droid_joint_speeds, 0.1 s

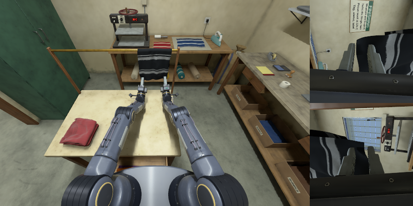R joints -8 103 -28 30 13 -64 -94, 831 -84 984, 90 7 42, 42 0 -91, 22. L joints -4 101 -18 31 2 -66 -96, 830 102 975, 90 -8 42, -42 0 91, 22. Torso joints 590. Base. Head 0 50. Camera 52 0 1599, 64 0 -77, 0 -100 0

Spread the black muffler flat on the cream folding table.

[-0.04, -0.07, 0.00, 0.11, 0.00, -0.03, 0.01, 0.83, -0.03, -0.08, 0.00, 0.14, 0.00, -0.04, 0.00, 0.83, 0.000, 0.000, 0.000, 0.00, 0.00, 0.00]
